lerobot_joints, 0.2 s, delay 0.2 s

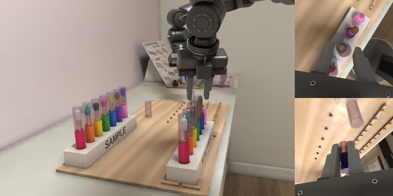R joints 95 60 -114 79 -74 34 -6, 466 -456 117, -19 42 -89, -91 -42 0, 13. L joints 97 13 -106 119 -51 -11 113, 419 -24 159, 7 -42 -90, -99 -17 0, 33. Torso joints 780. Base. Camera 424 650 315, 18 -95 -24, -98 -18 -4
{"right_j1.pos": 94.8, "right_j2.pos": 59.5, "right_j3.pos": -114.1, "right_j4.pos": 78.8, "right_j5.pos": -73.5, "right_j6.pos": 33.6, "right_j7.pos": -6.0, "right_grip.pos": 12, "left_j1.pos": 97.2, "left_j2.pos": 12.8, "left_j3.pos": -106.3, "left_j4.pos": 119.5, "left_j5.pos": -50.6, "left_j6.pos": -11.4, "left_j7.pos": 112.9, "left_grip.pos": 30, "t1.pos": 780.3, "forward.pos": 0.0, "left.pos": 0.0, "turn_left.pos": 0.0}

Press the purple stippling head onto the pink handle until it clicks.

{"right_j1.pos": 97.2, "right_j2.pos": 56.2, "right_j3.pos": -112.3, "right_j4.pos": 97.4, "right_j5.pos": -68.8, "right_j6.pos": 29.5, "right_j7.pos": 10.1, "right_grip.pos": 0, "left_j1.pos": 106.9, "left_j2.pos": 22.5, "left_j3.pos": -102.5, "left_j4.pos": 123.4, "left_j5.pos": -52.9, "left_j6.pos": 0.5, "left_j7.pos": 112.4, "left_grip.pos": 66, "t1.pos": 783.1, "forward.pos": 0.0, "left.pos": 0.0, "turn_left.pos": 0.0}
